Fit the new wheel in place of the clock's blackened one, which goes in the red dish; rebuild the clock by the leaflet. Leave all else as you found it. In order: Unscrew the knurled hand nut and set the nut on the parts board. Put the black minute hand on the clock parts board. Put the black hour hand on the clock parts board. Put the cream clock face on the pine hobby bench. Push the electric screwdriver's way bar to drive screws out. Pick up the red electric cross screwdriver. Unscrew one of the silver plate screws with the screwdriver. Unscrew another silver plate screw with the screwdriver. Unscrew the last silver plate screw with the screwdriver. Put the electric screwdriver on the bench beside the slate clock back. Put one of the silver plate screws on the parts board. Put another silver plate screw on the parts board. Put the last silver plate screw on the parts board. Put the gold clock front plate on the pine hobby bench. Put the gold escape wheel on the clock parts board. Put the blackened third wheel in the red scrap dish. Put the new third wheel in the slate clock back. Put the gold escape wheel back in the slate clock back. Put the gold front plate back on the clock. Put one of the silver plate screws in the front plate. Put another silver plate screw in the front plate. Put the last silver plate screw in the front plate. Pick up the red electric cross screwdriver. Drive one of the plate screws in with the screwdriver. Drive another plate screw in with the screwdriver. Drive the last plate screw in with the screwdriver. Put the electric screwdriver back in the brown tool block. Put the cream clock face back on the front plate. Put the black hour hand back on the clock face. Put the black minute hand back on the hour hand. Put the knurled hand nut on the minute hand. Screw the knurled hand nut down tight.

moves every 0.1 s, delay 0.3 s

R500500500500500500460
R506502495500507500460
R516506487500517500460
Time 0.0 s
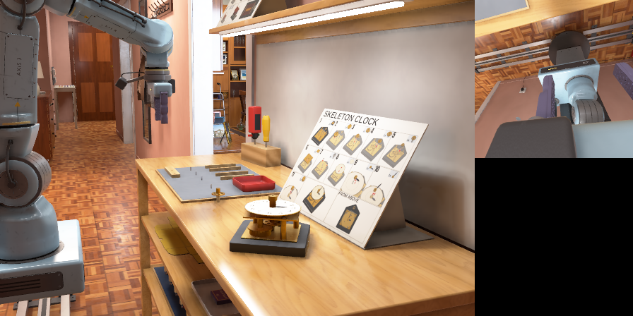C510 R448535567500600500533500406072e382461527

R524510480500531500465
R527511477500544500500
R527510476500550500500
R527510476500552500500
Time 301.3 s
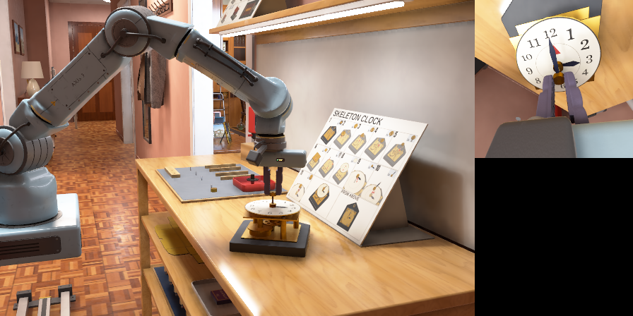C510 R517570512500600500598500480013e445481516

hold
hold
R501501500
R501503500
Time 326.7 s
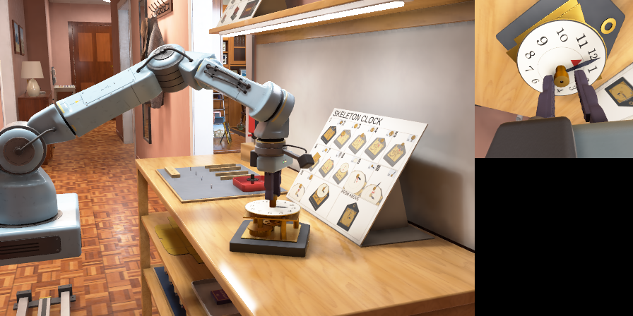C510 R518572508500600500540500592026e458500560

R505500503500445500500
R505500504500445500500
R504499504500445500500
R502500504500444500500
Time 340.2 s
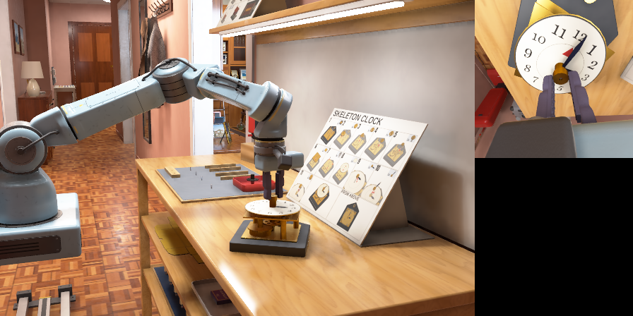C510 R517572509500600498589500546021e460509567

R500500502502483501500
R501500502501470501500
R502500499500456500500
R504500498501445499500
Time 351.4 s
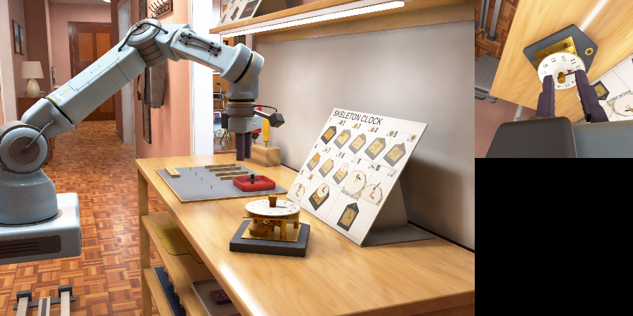C510 R504553517499600500533500595026e445485570

R522512489500473500500
R511506495500487500500
R503502499
hold
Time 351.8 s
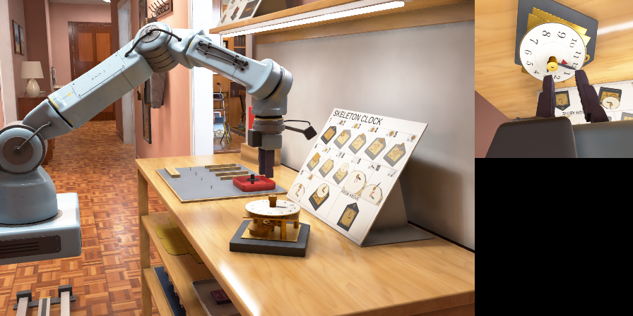C510 R518561510500600500462500592026e453489555

R500500500500500500500
hold
R500502500
R499508499
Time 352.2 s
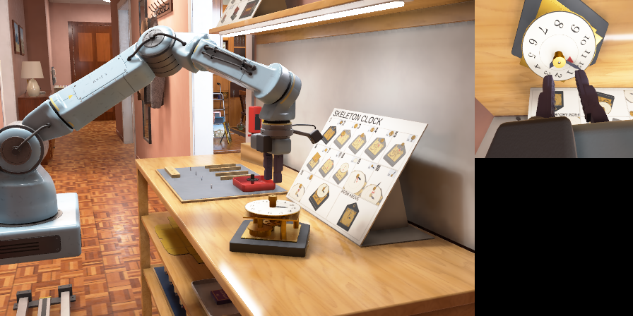C510 R521563509500600500451500587026e454491552

R499513498
R500516497
R500516499
R499514500
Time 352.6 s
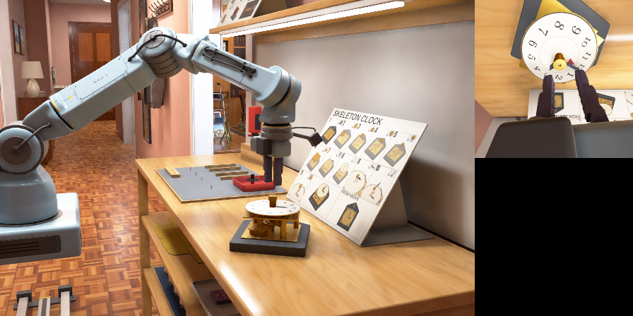C510 R520565509500600500451500587026e455492552

R499510501
R500505501
hold
hold
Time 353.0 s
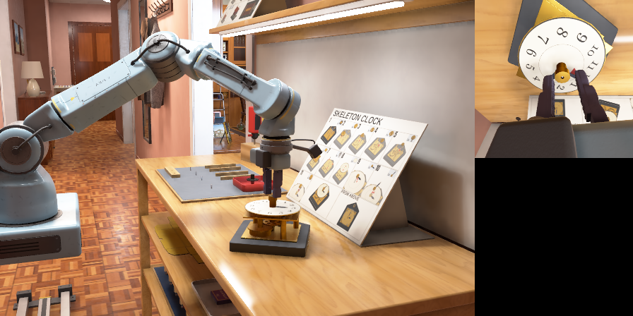C510 R520571508500600500451500587026e456494552

hold
hold
R500500500500500500474
R499500501
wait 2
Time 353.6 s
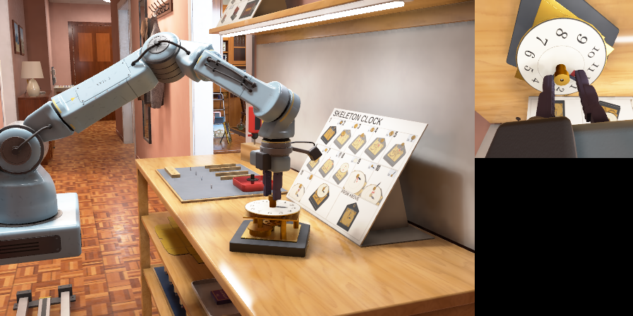C510 R520572508500600500451500587026e457495552

hold
R500500500
hold
hold
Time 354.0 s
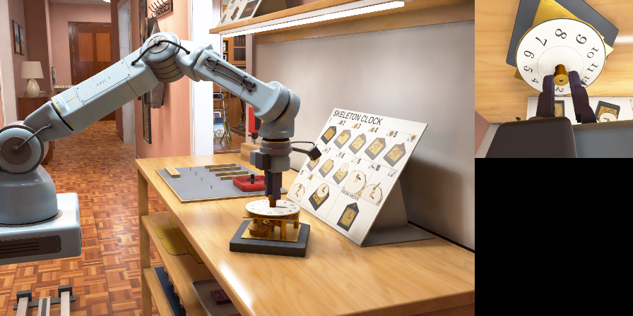C510 R520572509500600500451500587018e457495552

R499500500500511500500
R498500499500523500500
R497500500500536500500
R496500500500545500500
R497500500500540500500
R498500501500530500500
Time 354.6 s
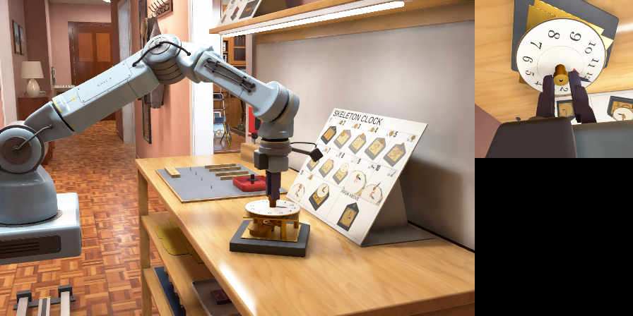C510 R519572508500600500473500596018e457496554

R499500501500517500500
hold
hold
R500500500500500499510
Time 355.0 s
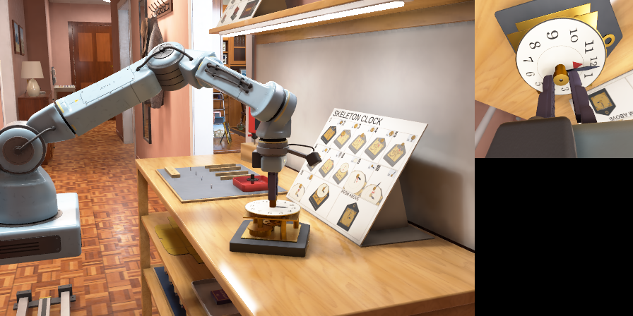C510 R518572508500600500525500597018e458500559

R500500500500500500507
R500500499
R500498498
R499489498
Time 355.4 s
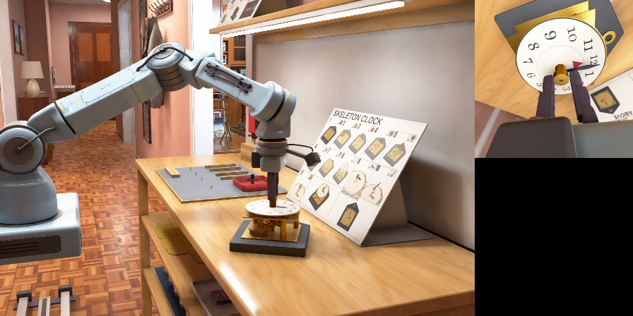C510 R518572508500600500527500596024e458500560

R498478499
R491470504
R481468510
R469470516
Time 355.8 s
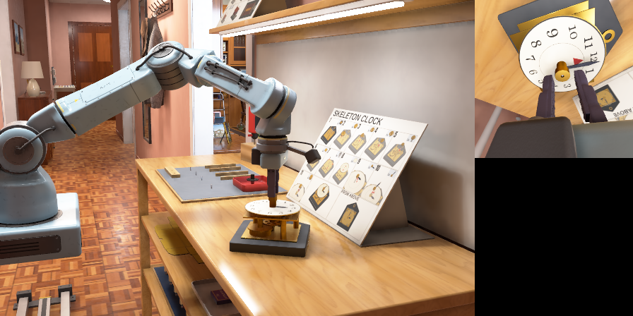C510 R518569508500600500527500596025e458499559

R460472520
R457473522e463468527
R457474522500501500500
R465480518
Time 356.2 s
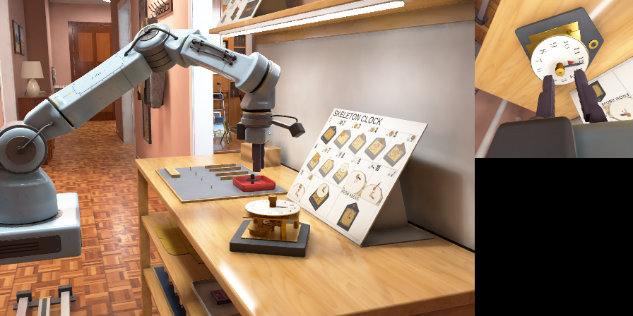C510 R508556513500600500527500596025e450489563

R474485513
R487492506
R496498502
hold
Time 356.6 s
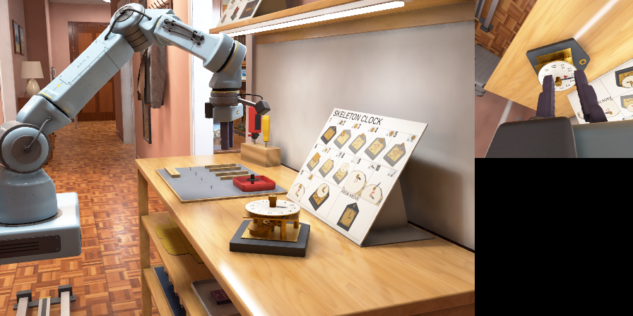C510 R492546521501600500527500596025e434476573

hold
hold
hold
hold
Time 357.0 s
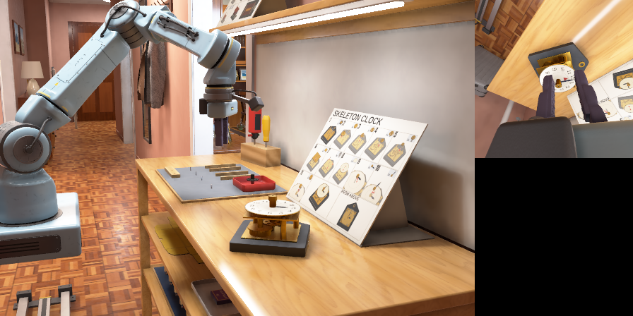C510 R489545522500600500527500596025e430473575

hold
hold
hold
hold
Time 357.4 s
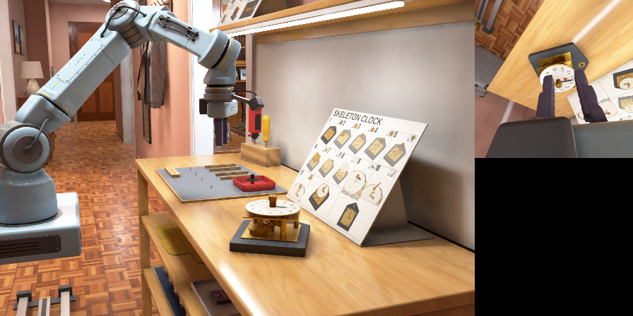C510 R489545522500600500527500596025e430473575

hold
hold
hold
hold
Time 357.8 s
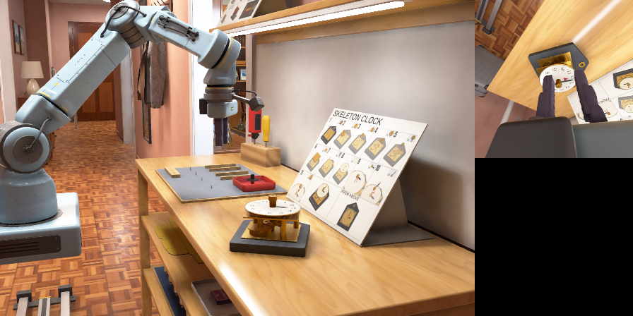C510 R489545522500600500527500596025e430473575

done
